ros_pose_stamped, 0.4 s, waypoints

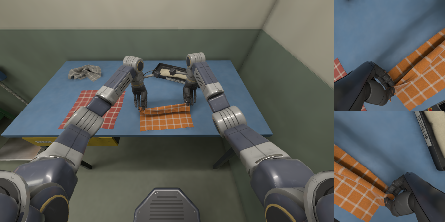R 578 -118 925, -66 -7 -75, 74 8 -67, 0, tips 16 44 122, 20 58 125, 4 55 123, -12 52 122, -27 54 109. L 550 129 924, -67 -2 -74, -74 -2 67, 0, tips 16 -43 122, 20 -57 125, 4 -57 125, -12 -53 122, -27 -55 109. Base. Head 0 52. Camera 110 0 1463, 61 0 -79, 0 -100 0
right_pose: {position: {x: 0.5777, y: -0.1176, z: 0.9253}, orientation: {x: -0.626, y: -0.694, z: 0.265, w: 0.238}}
right_gripper: {position: 0.0000}
right_thumb: {thumb_x: 0.0164, thumb_y: 0.0442, thumb_z: 0.1216}
right_index: {index_x: 0.0204, index_y: 0.0576, index_z: 0.1251}
right_middle: {middle_x: 0.0039, middle_y: 0.0548, middle_z: 0.1235}
right_ring: {ring_x: -0.0125, ring_y: 0.0519, ring_z: 0.1218}
right_little: {little_x: -0.0274, little_y: 0.0540, little_z: 0.1092}
left_pose: {position: {x: 0.5500, y: 0.1287, z: 0.9238}, orientation: {x: 0.668, y: -0.652, z: -0.250, w: 0.257}}
left_gripper: {position: 0.0000}
left_thumb: {thumb_x: 0.0162, thumb_y: -0.0426, thumb_z: 0.1222}
left_index: {index_x: 0.0204, index_y: -0.0572, index_z: 0.1251}
left_middle: {middle_x: 0.0045, middle_y: -0.0569, middle_z: 0.1247}
left_ring: {ring_x: -0.0124, ring_y: -0.0530, ring_z: 0.1217}
left_little: {little_x: -0.0272, little_y: -0.0548, little_z: 0.1095}
base: {forward: 0.0000, left: 0.0000, turn_left: 0.000}
head: {pan: 0.000, tilt: 0.908}

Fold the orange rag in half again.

right_pose: {position: {x: 0.5617, y: -0.1199, z: 0.9183}, orientation: {x: -0.626, y: -0.694, z: 0.265, w: 0.238}}
right_gripper: {position: 0.0001}
right_thumb: {thumb_x: 0.0170, thumb_y: 0.0525, thumb_z: 0.1179}
right_index: {index_x: 0.0200, index_y: 0.0487, index_z: 0.1219}
right_middle: {middle_x: 0.0043, middle_y: 0.0551, middle_z: 0.1232}
right_ring: {ring_x: -0.0125, ring_y: 0.0528, ring_z: 0.1219}
right_little: {little_x: -0.0275, little_y: 0.0539, little_z: 0.1092}
left_pose: {position: {x: 0.5307, y: 0.1268, z: 0.9175}, orientation: {x: 0.668, y: -0.651, z: -0.250, w: 0.257}}
left_thumb: {thumb_x: 0.0164, thumb_y: -0.0525, thumb_z: 0.1181}
left_index: {index_x: 0.0208, index_y: -0.0505, index_z: 0.1226}
left_middle: {middle_x: 0.0043, middle_y: -0.0543, middle_z: 0.1233}
left_ring: {ring_x: -0.0124, ring_y: -0.0529, ring_z: 0.1217}
left_little: {little_x: -0.0271, little_y: -0.0547, little_z: 0.1095}
base: {forward: -0.0006, left: -0.0002, turn_left: 0.000}
